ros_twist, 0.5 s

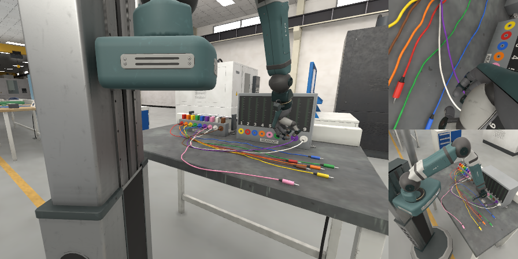R 494 339 80, 62 -26 -75, -29 81 -52, 11, tips 17 28 107, 17 66 108, 6 43 74. Base. Camera 129 -393 260, -5 98 -20, 100 5 0

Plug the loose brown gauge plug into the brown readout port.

twist: {linear: {x: -0.018, y: -0.073, z: -0.012}, angular: {x: 0.36, y: 0.01, z: -0.63}}
gripper: {position: 0.011}
thumb: {thumb_x: 0.000, thumb_y: 0.000, thumb_z: 0.000}
index: {index_x: 0.000, index_y: 0.000, index_z: 0.000}
middle: {middle_x: 0.000, middle_y: 0.000, middle_z: 0.000}
cmd_vel: {linear: {x: 0.000, y: 0.000}, angular: {z: 0.000}}
